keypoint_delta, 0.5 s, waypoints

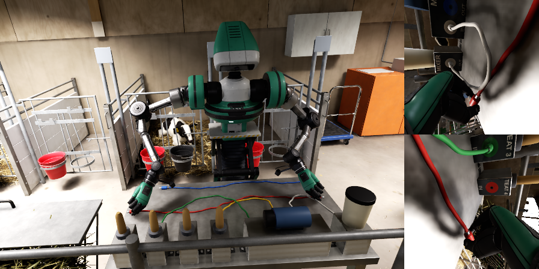R -347 746 849, -67 74 -2, 6 2 -100, 3, tips 15 33 124, 16 60 125, 7 43 71, -10 40 63, -21 40 56. L 508 745 897, 67 73 -10, 17 -2 99, 4, tips 15 -33 124, 16 -59 126, 7 -44 69, -10 -40 61, -21 -40 55. Base. Camera 771, -2 41 91, 100 5 0

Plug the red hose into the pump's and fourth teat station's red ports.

R506465509497497470508503483t502515495i503485494m500500495r500501495l500501496 L457487600524471476516480490t502479492i504522491m500500494r500499495l500499497 B500500500
